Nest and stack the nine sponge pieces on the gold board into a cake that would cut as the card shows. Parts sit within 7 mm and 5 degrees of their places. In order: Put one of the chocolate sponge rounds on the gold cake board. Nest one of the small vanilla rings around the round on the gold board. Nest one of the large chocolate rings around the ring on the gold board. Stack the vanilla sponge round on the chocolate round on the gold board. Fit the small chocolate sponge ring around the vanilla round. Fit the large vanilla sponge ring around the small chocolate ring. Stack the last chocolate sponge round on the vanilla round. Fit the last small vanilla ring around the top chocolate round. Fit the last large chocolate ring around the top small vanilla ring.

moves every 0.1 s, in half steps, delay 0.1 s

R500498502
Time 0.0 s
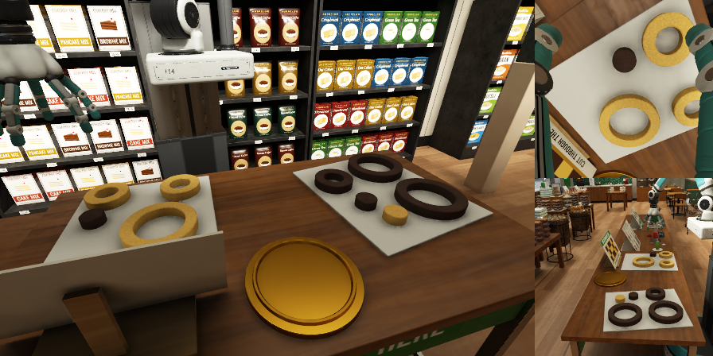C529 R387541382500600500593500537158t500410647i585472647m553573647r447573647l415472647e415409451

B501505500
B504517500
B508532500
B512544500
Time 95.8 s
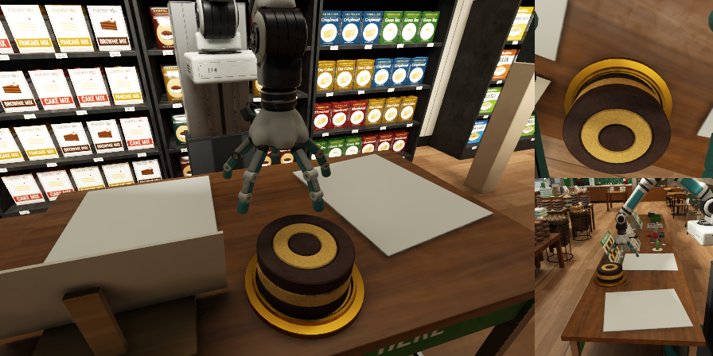C529 R503565361500600499596500471158t500395636i600467637m562585637r438585637l400467637e480429428

R427484549
R441488542
R460492529
R474494519
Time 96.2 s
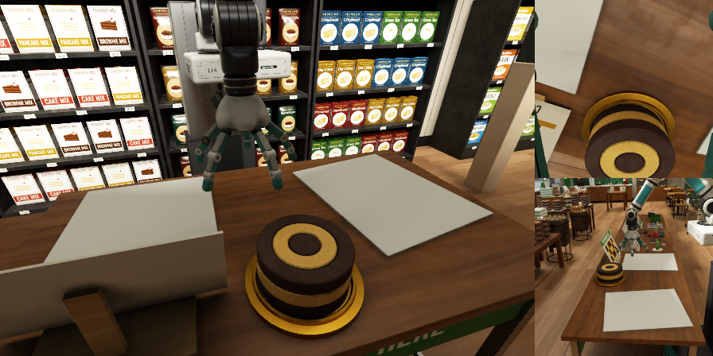C529 R487562372500600500596500471158t500395636i600467637m562585637r438585637l400467637e473420435

R486496510
hold
hold
hold
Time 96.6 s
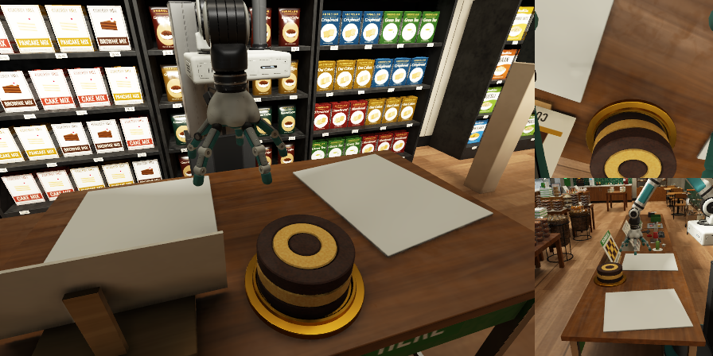C529 R484561375500600500596500471158t500395636i600467637m562585637r438585637l400467637e471419437

hold
hold
hold
hold
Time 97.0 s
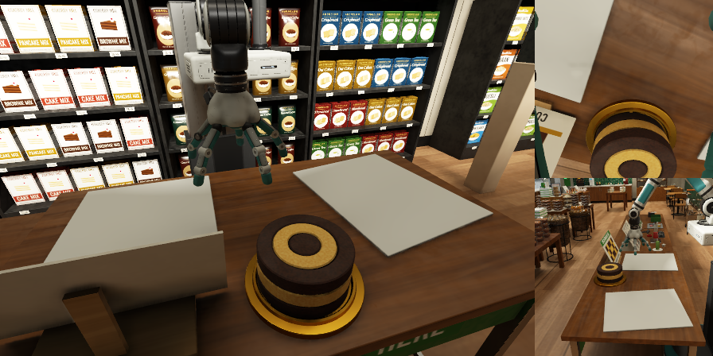C529 R484561375500600500596500471158t500395636i600467637m562585637r438585637l400467637e471419437

hold
hold
hold
hold
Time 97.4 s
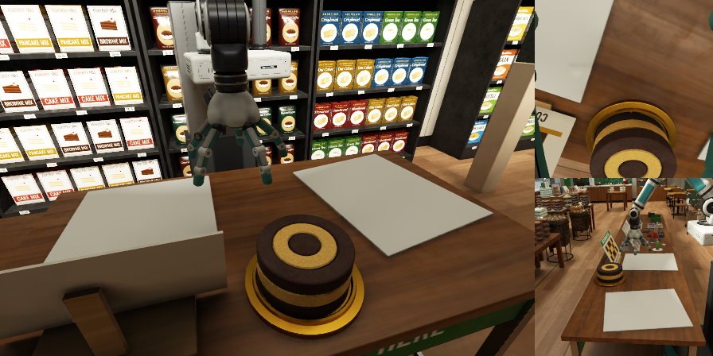C529 R484561375500600500596500471158t500395636i600467637m562585637r438585637l400467637e471419437

done
